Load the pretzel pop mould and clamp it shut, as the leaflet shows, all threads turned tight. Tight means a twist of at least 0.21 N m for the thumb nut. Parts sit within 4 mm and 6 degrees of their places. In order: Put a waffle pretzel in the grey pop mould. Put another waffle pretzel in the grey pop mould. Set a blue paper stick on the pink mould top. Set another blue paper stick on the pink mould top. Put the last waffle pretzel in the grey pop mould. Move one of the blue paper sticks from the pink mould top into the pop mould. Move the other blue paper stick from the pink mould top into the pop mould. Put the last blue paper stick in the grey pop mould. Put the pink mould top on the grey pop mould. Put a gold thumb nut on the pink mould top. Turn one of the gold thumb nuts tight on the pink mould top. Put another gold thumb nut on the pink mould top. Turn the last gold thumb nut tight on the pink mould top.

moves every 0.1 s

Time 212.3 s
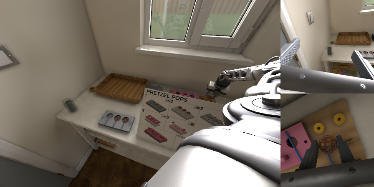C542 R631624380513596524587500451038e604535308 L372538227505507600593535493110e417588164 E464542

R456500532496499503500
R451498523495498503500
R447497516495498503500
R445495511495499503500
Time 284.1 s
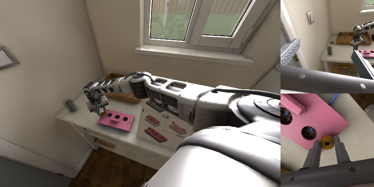C542 R438632341500600501414500449028e503555319 L372539227505507600593535493110e417588164 E464542

R500501500500553500500
R500501500500553500500
R500501499500553500500
R500501499500553500500
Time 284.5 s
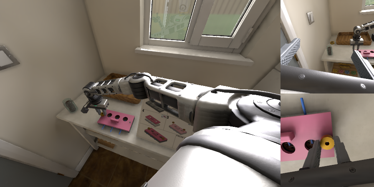C542 R438633341500600501403500524028e502555319 L372539227505507600593535493110e417588164 E464542

R500502499500553500500
R500502499500553500500
R500502499500553500500
R500502499500553500500
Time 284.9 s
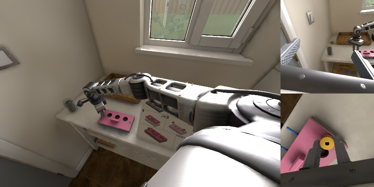C542 R438633341501600500448500586028e502555319 L372539227505507600593535493110e417588164 E464542

R500502499500554500500
R500502499500554500500
R500502500500553500500
R500502500500553500500
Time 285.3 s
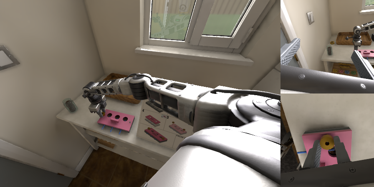C542 R438633341500600500524500597028e502556319 L372539227505507600593535493110e417588164 E464542

R500502500500553500500
R500502500500553500500
R500502500500554500500
R500502500500554500500
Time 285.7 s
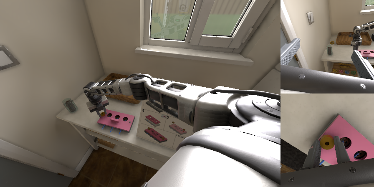C542 R438633341500600499586500551028e503556319 L372539227505507600593535493110e417588164 E464542

R500502500500553500500
R500502500500553500500
R500502500500553500500
R500502500500553500500
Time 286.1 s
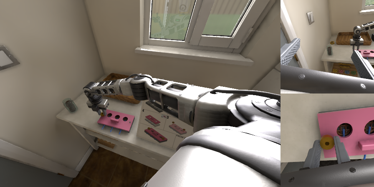C542 R438633341500600500597500476028e503557319 L372539227505507600593535493110e417588164 E464542

R500502500500554500500
R500502500500554500500
R500502500500553500500
R500502500500553500500
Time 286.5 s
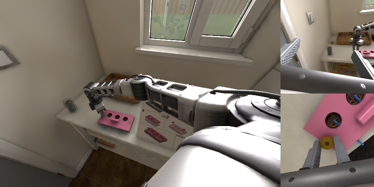C542 R438633341499600500552500414028e503557319 L372539227505507600593535493110e417588164 E464542

R500502500500554500500
R500502500500550500500
R500502500500531500500
R500502500500512500500
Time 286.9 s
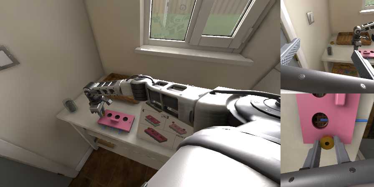C542 R438633341499600500497500400028e503558319 L372539227505507600593535493110e417588164 E464542

hold
hold
R500502500500499500510
hold
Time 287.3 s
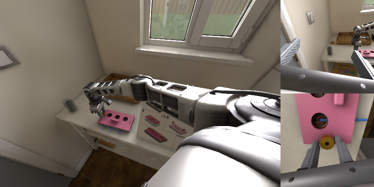C542 R438633341500600500496500400038e503558319 L372539227505507600593535493110e417588164 E464542

hold
R500500500
hold
hold
R500500500500477500500
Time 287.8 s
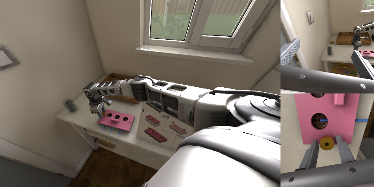C542 R438633341500600500500500400038e503558319 L372539227505507600593535493110e417588164 E464542

R500500500500454500500
R500500500500445500500
R501500500500445500500
R500500500500445500500
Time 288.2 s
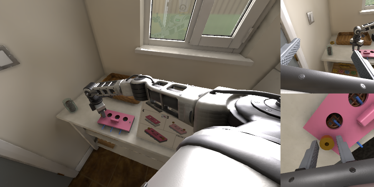C542 R438633341500600500572500430038e503557319 L372539227505507600593535493110e417588164 E464542

R500500500500444500500
R500500500500444500500
R500500500500444500500
R500500500500444500500
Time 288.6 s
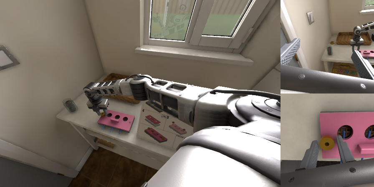C542 R438633341500600499600500505038e503557319 L372539227505507600593535493110e417588164 E464542

R500500500500444500500
R500500500500444500500
R499500500500444500500
R499500500500444501500
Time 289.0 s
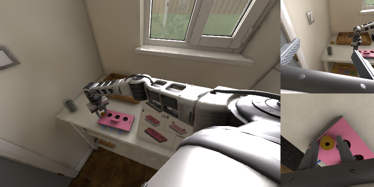C542 R438633341500600499564500577038e502556318 L372539227505507600593535493110e417588164 E464542

R500500500500445501500
R501500501500445500500
R500500500500444500500
R500500500500444500500
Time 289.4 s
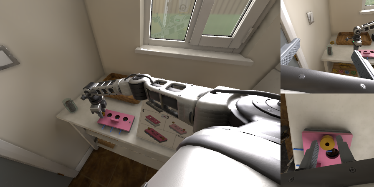C542 R438633341500600500487500599038e502556319 L372539227505507600593535493110e417588164 E464542

R500500500500444500500
R500500500500444500500
R500500500500444500500
R500500500500444500500
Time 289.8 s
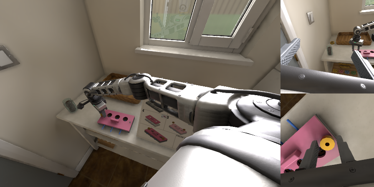C542 R438633341500600500419500558038e502555319 L372539227505507600593535493110e417588164 E464542

R500500500500445500500
R500500500500445500500
R500500500500444500500
R500500500500444500500
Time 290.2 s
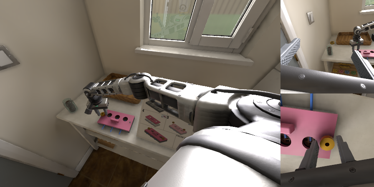C542 R438633341500600500402500480038e502555319 L372539227505507600593535493110e417588164 E464542

R500500500500444500500
R500500500500444500500
R500500500500448500500
R500500500500467500500
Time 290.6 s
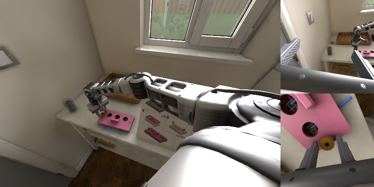C542 R438633341500600500443500418038e503555319 L372539227505507600593535493110e417588164 E464542

hold
hold
hold
R500500500500500500483
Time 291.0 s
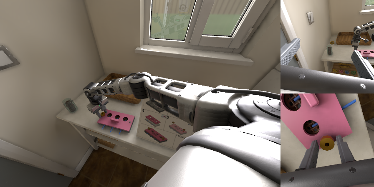C542 R438633341500600500447500415036e503555319 L372539227505507600593535493110e417588164 E464542

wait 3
R500500500500500500492
hold
hold
R500500500500523500500
R500500500500546500500
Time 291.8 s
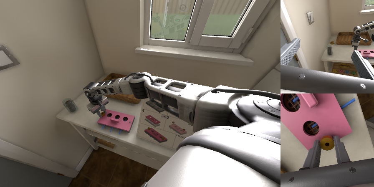C542 R438633341500600500437500423028e503555319 L372539227505507600593535493110e417588164 E464542

R500500500500555500500
R500500500500556500500
R500500500500556500500
R500500500500556500500
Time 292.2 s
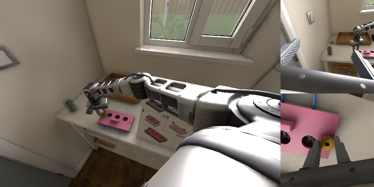C542 R438633341500600500400500493028e503555319 L372539227505507600593535493110e417588164 E464542

R500500500500556500500
R500500501500556500500
R500500501500556500500
R500500500500556500500
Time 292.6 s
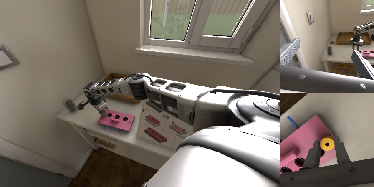C542 R438633341500600500427500569028e502556319 L372539227505507600593535493110e417588164 E464542

R500500500500556500500
R500500500500556500500
R500500500500556500500
R500500500500556500500
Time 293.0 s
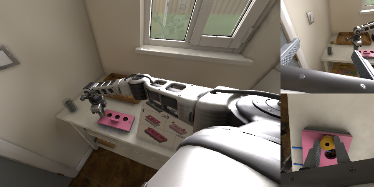C542 R438633341500600500501500600028e502556318 L372539227505507600593535493110e417588164 E464542

R500500500500556500500
R500500500500556500500
R500500500500556500500
R500500500500556500500
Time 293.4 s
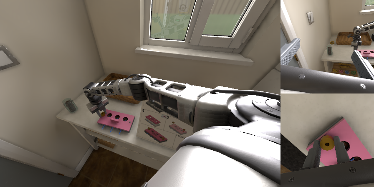C542 R438633341500600500574500567028e502556318 L372539227505507600593535493110e417588164 E464542

R500500500500556500500
R500500500500556500500
R500500500500556500500
R500500500500556500500
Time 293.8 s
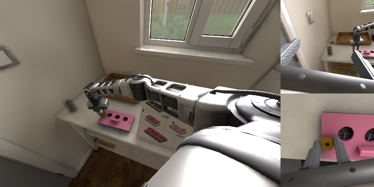C542 R438634341500600500600500491028e503557318 L372539227505507600593535493110e417588164 E464542

R500500500500556500500
R500500500500556500500
R500500500500556500500
R500500500500556500500
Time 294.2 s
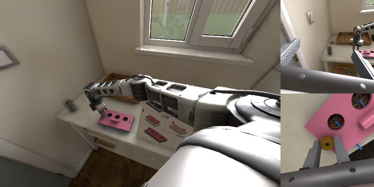C542 R438634341500600500561500421028e503557319 L372539227505507600593535493110e417588164 E464542

R500500500500556500500
R500500500500552500500
R500500500500533500500
hold
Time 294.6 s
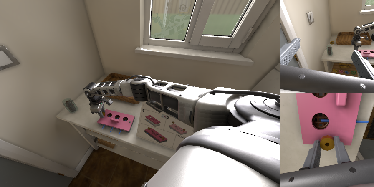C542 R438634341500600500497500400028e503558318 L372539227505507600593535493110e417588164 E464542

hold
hold
R500500500500500500510
hold
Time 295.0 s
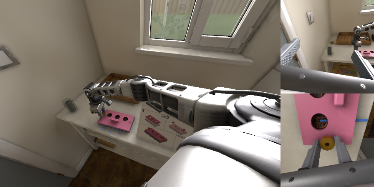C542 R438634341500600500495500400038e503558318 L372539227505507600593535493110e417588164 E464542

hold
hold
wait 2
R500500500500477500500
R500500500500454500500
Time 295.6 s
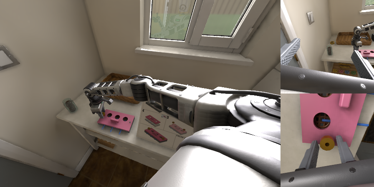C542 R438634341500600500518500402038e503558319 L372539227505507600593535493110e417588164 E464542

R500500500500445500500
R500500500500445500500
R500500500500445500500
R500500500500444500500
